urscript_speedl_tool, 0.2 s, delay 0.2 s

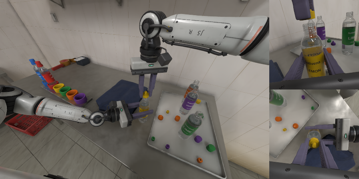R 51 282 305, 0 100 0, -99 0 -17, 31. L 74 395 314, 92 17 36, 36 0 -93, 51. Base. Head 14 40. Camera 504, 0 64 76, 100 0 0

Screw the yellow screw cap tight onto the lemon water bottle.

speedl(in_tool([-0.005, -0.001, 0.010, 0.00, 0.00, 0.00]), a=5) # right
rq_move(213) # right
speedl(in_tool([0.000, 0.000, 0.000, 0.00, 0.00, 0.00]), a=5) # left
rq_move(158) # left
set_base([0.000, 0.000, 0.00])
set_head([0.00, 0.00])
